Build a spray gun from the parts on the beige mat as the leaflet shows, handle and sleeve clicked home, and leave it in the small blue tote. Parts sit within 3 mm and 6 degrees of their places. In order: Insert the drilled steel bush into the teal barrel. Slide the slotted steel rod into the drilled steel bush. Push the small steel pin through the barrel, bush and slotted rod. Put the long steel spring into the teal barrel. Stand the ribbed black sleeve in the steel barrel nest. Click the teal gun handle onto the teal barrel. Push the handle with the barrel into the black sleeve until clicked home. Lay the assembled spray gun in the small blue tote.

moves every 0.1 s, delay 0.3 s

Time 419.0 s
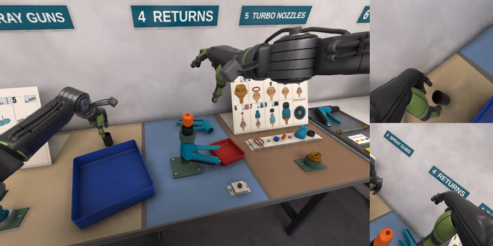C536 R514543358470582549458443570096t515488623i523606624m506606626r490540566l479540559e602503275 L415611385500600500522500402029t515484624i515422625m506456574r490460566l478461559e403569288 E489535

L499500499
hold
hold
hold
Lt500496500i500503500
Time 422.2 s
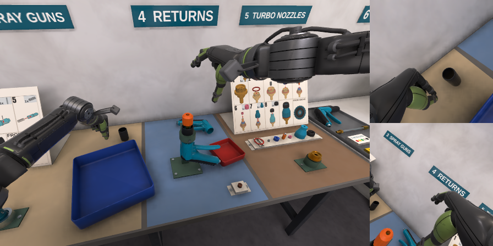C536 R514543358470582549458443570096t515488623i523606624m506606626r490540566l479540559e602503275 L415615385500600500522500402000t515462625i517451625m506456573r490460565l479461558e403570287 E489535

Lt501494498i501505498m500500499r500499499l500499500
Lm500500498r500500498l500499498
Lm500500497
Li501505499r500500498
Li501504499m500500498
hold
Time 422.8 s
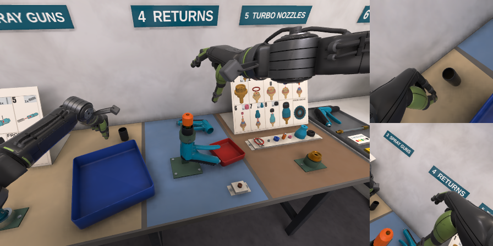C536 R514543358470582549458443570096t515488623i523606624m506606626r490540566l479540559e602503275 L415615385500600500522500402000t515460624i517449625m506456570r490459562l478460556e403570287 E489535

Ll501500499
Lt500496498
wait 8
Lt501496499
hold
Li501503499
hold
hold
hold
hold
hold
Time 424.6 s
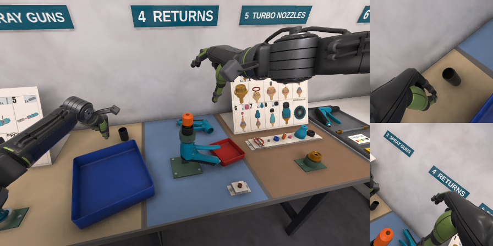C536 R514543358470582549458443570096t515488623i523606624m506606626r490540566l479540559e602503275 L415615385500600500522500402000t515460624i518448626m506456568r490459561l479460555e403570288 E489535

Lt500497499
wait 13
L501498499
L502496499t500501499i500498500m500500501l500500501
L503493500t500514501i498485502m500500503r500500502l500500502
L503490501t500526501i498472501m500500505l500500503
L504489501t500525500i498473499m500500505r500500502
L504489501i499484498m500500502r500500502l500500502
L504490501i499494499m500500501r500500502
L505490502t500502500m500500501r500500502
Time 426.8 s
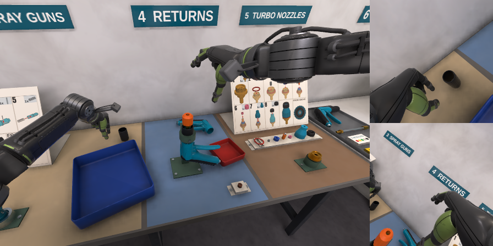C536 R515543358470582549458443570096t515488623i523606624m506606626r490540566l479540559e602503275 L417612386500600500522500402026t515482625i516424627m506456573r490459563l479460557e404568288 E489535

L506491502l500501501
L507492502i500501500
L507494503t500499500
L507496503
L509497503
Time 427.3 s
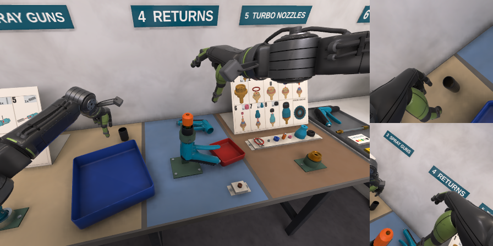C536 R515543358470582549458443570096t515488623i523606624m506606626r490540566l479540559e602503275 L420608387500600500522500402035t515488624i515418626m506456574r490459566l478461559e406566290 E489535

L509498504
L510499505
L510499504
L509499504
L510499504
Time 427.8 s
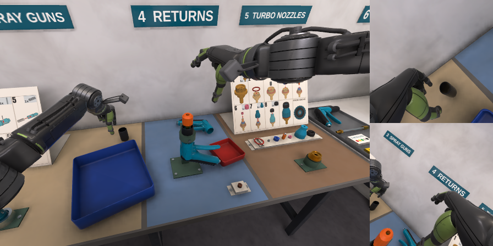C536 R515543358470582549458443570096t515488623i523606624m506606626r490540566l479540559e602503275 L425607390500600500522500402034t515487624i515419626m506456574r490459566l478461559e411565293 E489535

L509500504
L509501503
L506505502
L504510501
L501515500
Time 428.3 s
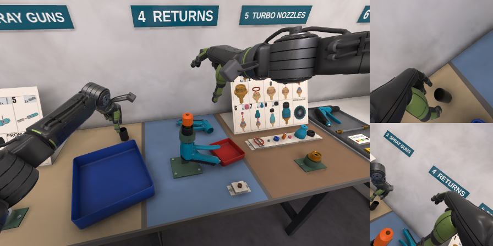C536 R515543358470582549458443570096t515488623i523606624m506606626r490540566l479540559e602503275 L430607393500600500522500402034t515487624i515419626m506456574r490459566l478461559e416565295 E489535

L500515500
L499512499
L500507499
L500503499
hold
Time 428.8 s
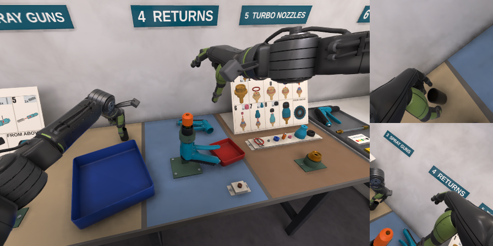C536 R514543358470582549458443570096t515488623i523606624m506606626r490540566l479540559e602503275 L431614394500600500522500402034t515487624i515419626m506456574r490459566l478461559e418568296 E489535

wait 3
L499498498
hold
hold
L499499499
hold
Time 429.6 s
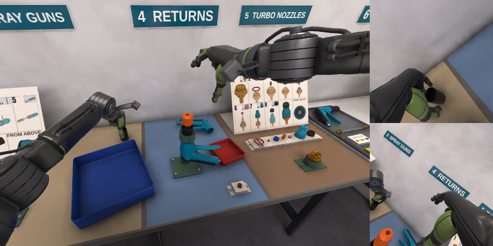C536 R515543358470582549458443570096t515488623i523606624m506606626r490540566l479540559e602503275 L431615393500600500522500402034t515487624i515419626m506456574r490459566l478461559e418568295 E489535

hold
Lt500498501i500502500
Lt500495501i500505500
Lt500495500
Lt500496500i500505500
Lt500495500i500506500
Lt500496500i500506500
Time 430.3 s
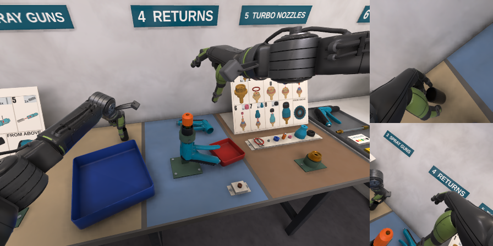C536 R514543358470582549458443570096t515488623i523606624m506606626r490540566l479540559e602503275 L431615393500600500522500402029t515484625i515423626m506456574r490459566l478461559e418568295 E489535

Lt500495500i500506500
Lt500495500i500506500
Lt500499500i500502500
Lt500495499i500506499m500500499
Lt501491498i501510497m500500497r500500498l501499498
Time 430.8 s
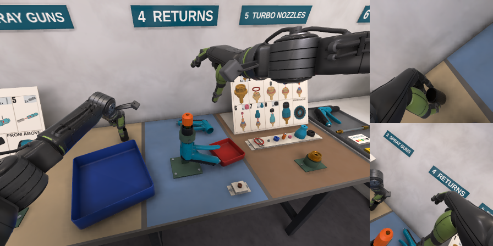C536 R514543358470582549458443570096t515488623i523606624m506606626r490540566l479540559e602503275 L431615393500600500522500402020t515479625i515430626m506456574r490459566l478461559e418568296 E489535

Lt501488497i501513496r500500497
Lt501488497m500500497l501499497
Lt501486497i502512497m500500497r500500497
Lm500500497r500500497l500500498
Lm500500497l500500498
Lm500500497r500500497l500500498
hold
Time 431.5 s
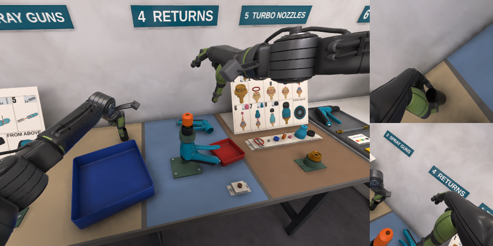C536 R514543358470582549458443570096t515488623i523606624m506606626r490540566l479540559e602503275 L431615393500600500522500402019t515478624i515432625m507456570r490459562l479460556e418568295 E489535

L499496498m500500497r500499497l500499498
L499491498
L500481499m500500497l500499498
L500470499m500499498r499499498l500499498
L501461497e499479502
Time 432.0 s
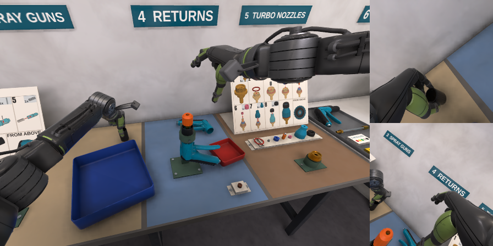C536 R514543358470582549458443570096t515488623i523606624m506606626r490540566l479540559e602503275 L430614393500600500522500402019t515478624i516432625m507456565r490459558l479459553e417568295 E489535

L500456495501501500500e495477500
L500451491502502500500e489478496
L501447486504503500500
L502443481506503500500
L502443478506503500500
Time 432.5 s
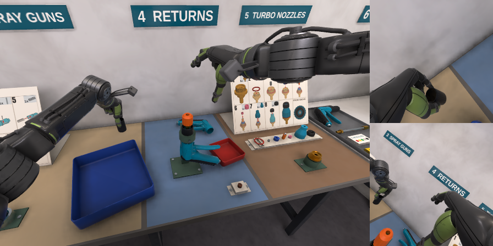C536 R515543357470582549458442570096t515488623i523606624m506606626r490540566l479540559e602503275 L431596392500600501521501402019t515478624i516432625m507455563r490458556l478458551e415558295 E489535

L502445474507504501500
L503450470509506500500
L503456464511507500500e469493478
L503462458513508500500e464497471
L504468452516509500500
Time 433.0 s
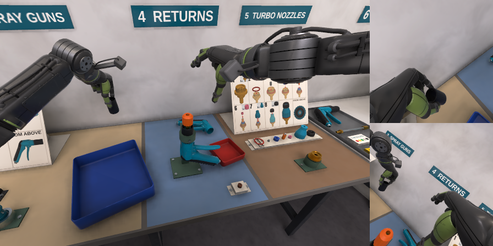C536 R515543358470582549458443570096t515488623i523606624m506606626r490540566l479540559e602503275 L432567382499599513514513402019t515478624i516432625m507455563r490458556l478458551e402550288 E489535

L505474446517510500500
L506480444517510501500
L506483446517510501500
L505487455514509500500
L504491469510507500500
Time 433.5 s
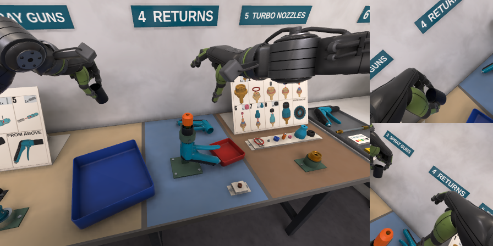C536 R514543358470582549458443570096t515488623i523606624m506606626r490540566l479540559e602503275 L435549358503592540498540408019t515478624i516432625m507455563r490458556l478458551e383552270 E489535

L503495483505504500500
hold
L501499498500501499500
hold
L500499499
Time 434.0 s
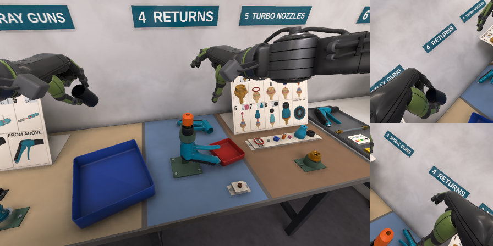C536 R514543358470582549458443570096t515488623i523606624m506606626r490540566l479540559e602503276 L437543342508582557488557419019t515478624i516432625m507455563r490458556l478458551e375555259 E489535

hold
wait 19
B500500502
B500497510
B499492523
Lt503487498r500499500 B498487538
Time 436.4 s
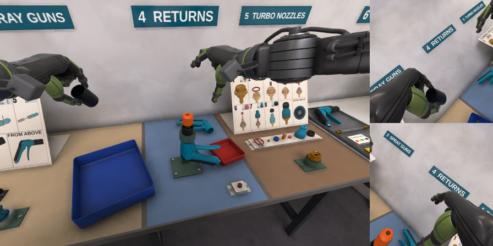C536 R514543358470582549458443570096t515488623i523606624m506606626r490540566l479540559e602503276 L437544342509582556488557419019t515478624i516432625m507455563r490458556l478458551e375555258 E489535

B498482550
B499478561
Lt501486497i501511498 B499476567
B498475572
B498474573
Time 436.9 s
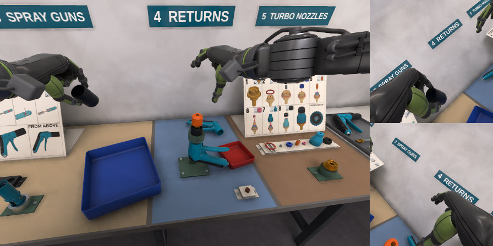C536 R511543358468582548454443568096t515488623i523606624m506606626r490540566l479540559e603503283 L435544339506582557492557418019t517478625i516432625m507455563r490457556l478458551e377555250 E489535

Lt499487497i501513497 B499475572
B499477566
B499480558
B498484547
B499488534
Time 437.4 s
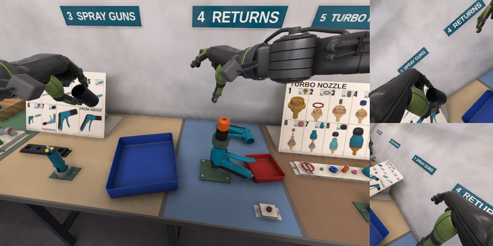C535 R511547356467582547453443567096t515488623i523606624m506606626r490540566l479540559e603507282 L435547335505582557493557418018t516477624i515431626m507455563r490457556l478458551e379560245 E489535

B499493520
hold
hold
hold
hold
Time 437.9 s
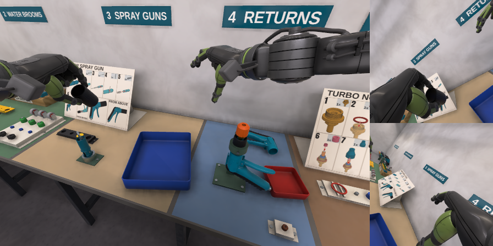C535 R512542358469582549456443569096t515488623i523606624m506606626r490540566l479540559e601502277 L436543341508582557489557419018t515477624i514431626m507455563r490457556l478458551e374555256 E489535

hold
hold
hold
hold
hold
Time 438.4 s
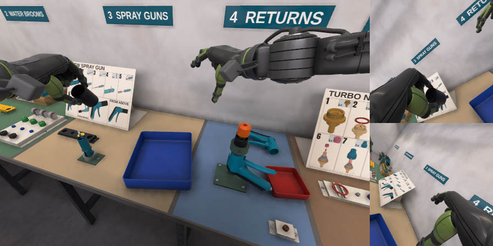C535 R513542358470582549457443570096t515488623i523606624m506606626r490540566l479540559e602502277 L436543341508582556489557419018t515477624i514431626m507455563r490457556l478458551e375555257 E489535

hold
hold
hold
hold
hold
Lt499488498i502514497
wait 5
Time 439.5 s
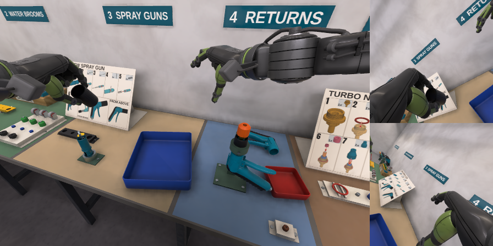C535 R513542358470582549457443570096t515488623i523606624m506606626r490540566l479540559e602502277 L436543341508582557489557419019t514478625i515432626m507455563r490457556l478458551e375555257 E489535

hold
hold
Lt502487497i502512497
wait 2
R501499499t500502501i500498501m500499500
R505500502498503499500t500518502i500483502m500489500
R511502505496506498500t500517501i500484501e498498499
R521504510492510497500m500489500e500500501
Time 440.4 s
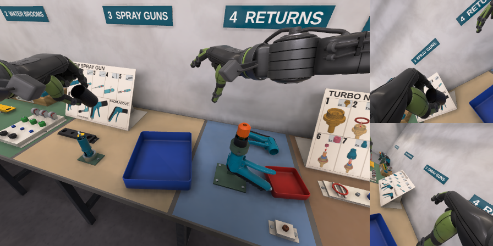C535 R513542358470582549457443570096t515488623i524606624m506606626r490540566l479540559e602502277 L436543341508582557489557419019t514478624i515432626m507455563r490457556l478458551e375555257 E489535

R530506515488515496500t500509499i500491499m500489499e499501503
R535508518486517495500t500507500i500488500m500489500e499504508
R537510519485518494500t500508500i500494500m500488500e501510515
R538510519485519494500i500495500m500495500e501514520
R538510520485520494500t500504500m500495500e498515522
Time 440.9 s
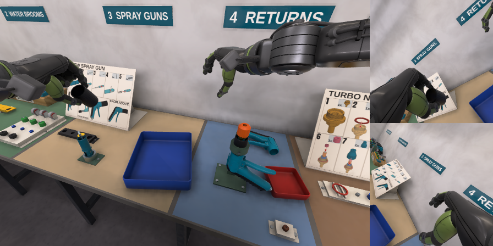C535 R524545364483589541468455584065t515508624i523586625m506589625r490540566l479540559e601502278 L436543341508582557489557419019t514478624i515432626m507455563r490457556l478458551e375555257 E489535

R538510520486519494500i500497500m500499499e495516524
R537511520486519494500i500499500m500497500e493516525
R536514519486518494500t500503500i500498500r500500499e491516526
R534517518487517494500t499500500i501500500m501500500r499500500e489516525
R532521517488516495500m501500500r500500501e489518524
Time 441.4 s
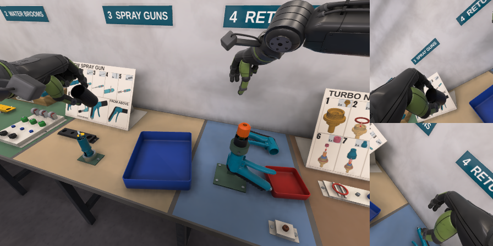C535 R545551374504598517497483598049t515515624i523578625m506580625r490540566l479540559e599510290 L436543341508582556489557419019t514478624i515432626m507455563r490457556l478458551e375555257 E489536

R529525515489515495500t500499500i500501500r500500501e489519523
R526530514490513495500m500499500
R523533513492512496500
R521537512493511497500
R519540511493509497500e490523518
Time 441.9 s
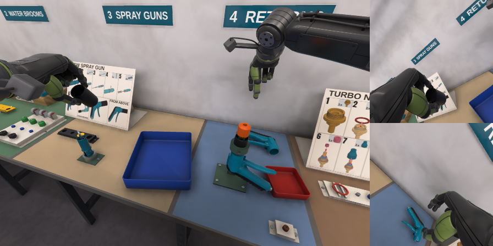C535 R562563383515598491526505596048t515515624i524578625m507579625r490540567l479540559e594520302 L436543341508582557489557419019t514478624i515432626m507455563r490457556l478458551e375555257 E489535

R518543510493509497500e489526518
R517545510494509497500
R516542509495508497500
R514538508495507497500
R510528505497505498500
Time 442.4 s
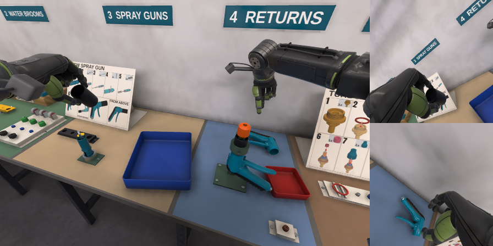C535 R573585389517595473545517588048t515515624i524578625m507578625r490540567l479540559e587532312 L436543341508582556489557419019t514478624i515432626m507455563r490457556l478458551e375555257 E489535

R506517503498503499500
R503506501
hold
R500499499
R500499499
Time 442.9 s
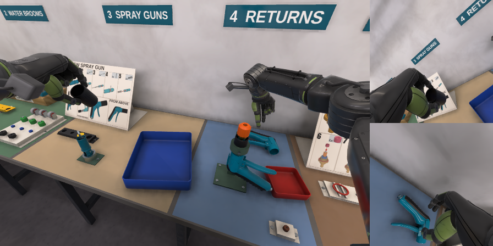C535 R579601392517592465554521581048t515515624i524578625m507578625r490540567l479540559e582540316 L436543341508582556489557419019t514478624i515432626m507455563r490457556l478458551e375555257 E489535

R500500499t500501500i500499500
R500505500t500506500i500497500m500497500r500500498l500500499
R501511500500501500500t500501500i500499500m499500500r500500499l500499500
R503518501500502500500m499500500
R504523503500503500500m500501500r500500501
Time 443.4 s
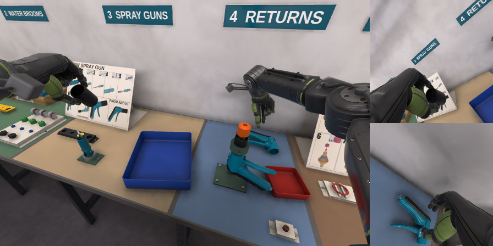C535 R579602393518592465554521582046t515517624i524577625m507578625r490540566l479540559e582540317 L436543341508582557489557419019t514478624i515432626m507455563r490457556l478458551e375555257 E489535

R503522502e492511505 Lt503487497
R502515501501501500500
R501506500501501500500
hold
hold
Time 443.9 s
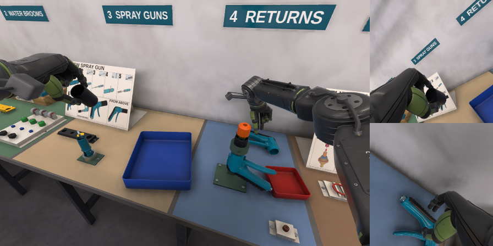C535 R580613394516592464556521580046t515516624i524577625m506578625r490540566l479539559e579546318 L436543341508582556489557419019t515478624i515432626m507455563r490457556l478458551e375555257 E489535

Lt500487498
R500499499
R501501499
R501503499t500501500
R501506498m500499500
R501508498
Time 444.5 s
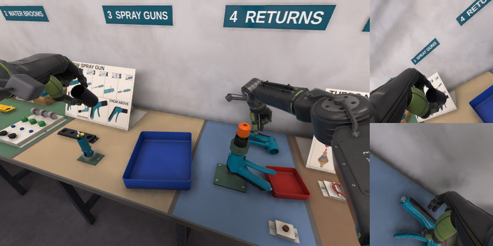C535 R581614394516592464557521579046t515516624i524577625m506578625r490540566l479539559e579546319 L436543341508582556489557419019t515478625i515432626m507455563r490457556l478458551e375555257 E489535

R501510499
R500510499
R499508499
R500504499
R500501499
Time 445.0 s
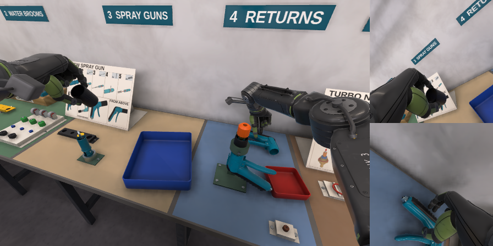C535 R581619394516592464557521579045t515517624i524577625m506577625r490540566l479539559e579549319 L436543341508582556489557419019t515478625i515432626m507455563r490457556l478458551e375555257 E489535

hold
hold
Rt500505500i500495500m500495500
hold
Ri500495500m500495500
Rt500504500i500495500m500495500
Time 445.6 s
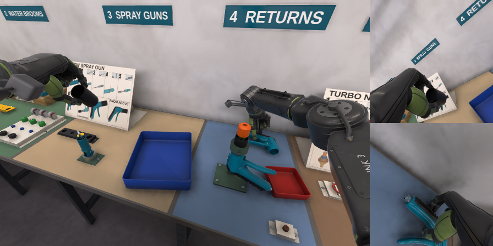C535 R581621394516592464557521579045t515517624i524577625m506576625r490540566l479539559e579550319 L436543341508582557489557419019t515478625i515432626m507455563r490457556l478458551e375555257 E489535

Ri500495500m500495500 Lt500487497
Rt500504500i500495500m500495500
Rt500504500i500495500m500498500
Rt500505499i500498499m500497499
Rt501519495i499492498m500491497r500500498l500501498
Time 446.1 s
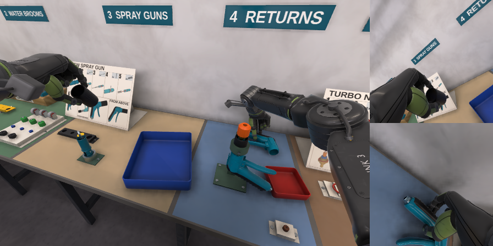C535 R581621394516592464557521579030t515523624i524569625m506569625r490540566l479539559e579550319 L436543341508582556489557419019t515478625i515432626m507455563r490457556l478458551e375555257 E489535

Rt503532488i498485495m499485493r500500497l501500497
Rt504535486i498483494m499483492r500500497l501501497
Rt504535486i497481494m499482492r500500497l501501497
Rr500500497
Rr500500497l500500498
Rr500500497l500500498
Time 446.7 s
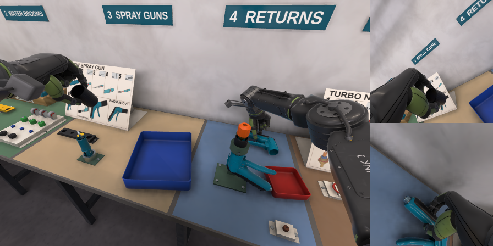C535 R581621394516592464557521579026t515526624i524567625m506567625r490540563l479539556e579550319 L436543341508582556489557419019t514478625i515432626m507455563r490457556l478458551e375555257 E489535

R500498499
R500493499r500501497l500501498
R500486499
R500475498
R500465497
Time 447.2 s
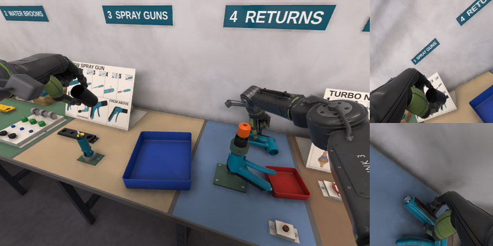C535 R581621394516592464557521579026t515526624i523567625m506567625r490540559l479540553e579550319 L436543341508582556489557419019t514478625i515432626m507455563r490457556l478458551e375555257 E489535

R499457493500497503500r499501499l500501499e510476492
R497452488500493507500
R494447481500489511500
R490445477501485514500r500502499
R483446477502482515500
